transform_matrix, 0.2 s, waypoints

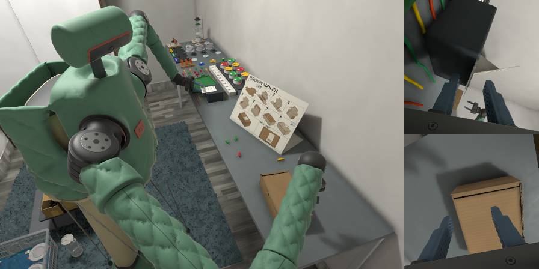R 756 -172 155, 8 1 -100, -98 -17 -8, 56. L 344 821 79, 88 -46 -13, 17 4 99, 36. Base. Camera 424 -737 989, -5 76 -65, 100 2 -5
right matrix: 0.165 -0.983 0.082 0.756 -0.986 -0.165 0.012 -0.172 0.002 -0.083 -0.997 0.155; gripper: 0.056
left matrix: 0.451 0.166 0.877 0.344 0.886 0.037 -0.462 0.821 -0.109 0.985 -0.130 0.079; gripper: 0.036
base: 0.000 0.000 0.000

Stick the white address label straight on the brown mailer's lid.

right matrix: 0.165 -0.982 0.086 0.756 -0.986 -0.165 0.013 -0.172 0.002 -0.087 -0.996 0.155
left matrix: 0.450 0.167 0.877 0.343 0.886 0.037 -0.462 0.822 -0.109 0.985 -0.131 0.079
